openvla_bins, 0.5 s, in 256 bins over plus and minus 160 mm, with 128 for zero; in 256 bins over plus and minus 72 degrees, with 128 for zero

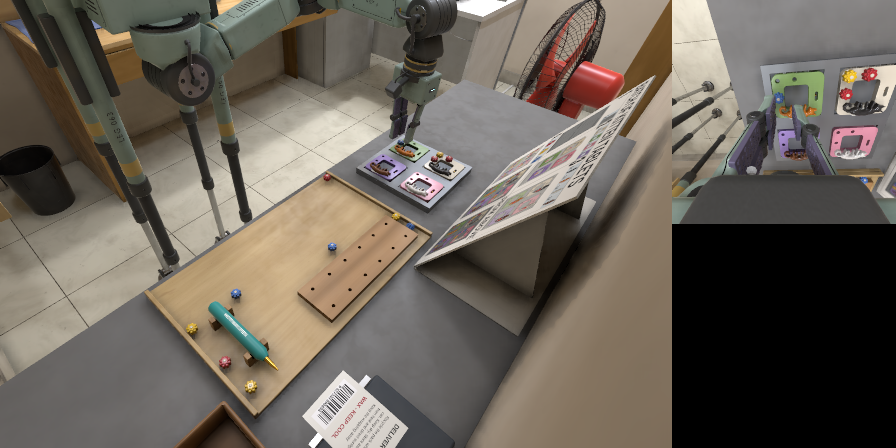R 155 -211 843, -6 67 74, 68 57 -46, 21. Base. Camera 520, 3 -69 -72

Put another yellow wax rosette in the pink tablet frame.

116 173 69 123 171 173 51 128 128 128
